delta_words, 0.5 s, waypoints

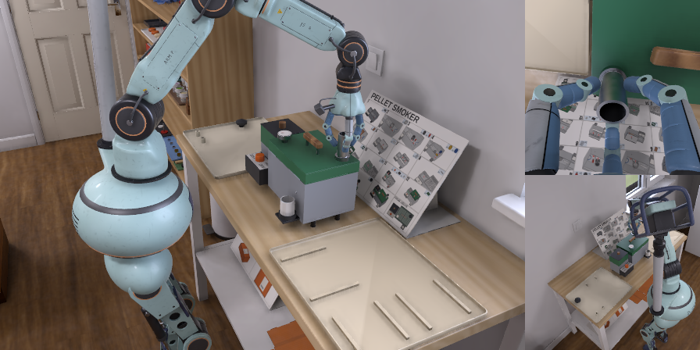R 213 551 1129, 0 100 -1, -2 1 100, 33, tips 0 -25 146, 20 12 147, -22 12 147. Base. Camera 786, 0 50 87, 100 1 0

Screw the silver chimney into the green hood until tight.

R tipaway 0 close 21t500511496i484491493m514492494 B500500500
